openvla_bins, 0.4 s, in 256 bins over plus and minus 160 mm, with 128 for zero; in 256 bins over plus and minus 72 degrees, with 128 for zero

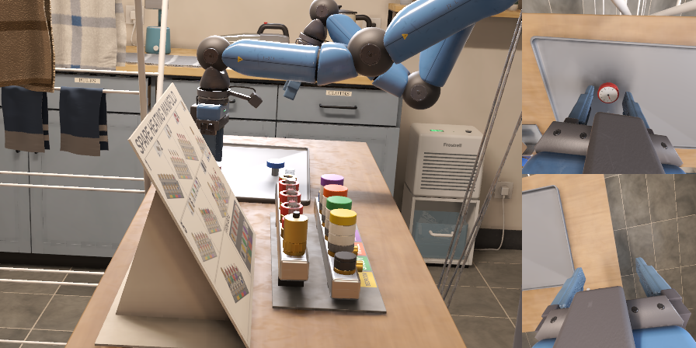R 76 -220 2109, -39 89 25, 2 -26 96, 94. L -105 -32 1705, -5 96 27, 18 -25 95, 54. Base. Camera 1338, 5 -96 -27

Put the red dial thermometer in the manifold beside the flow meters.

128 128 128 128 128 128 255 128 140 131 128 128 128 147 128 128 128
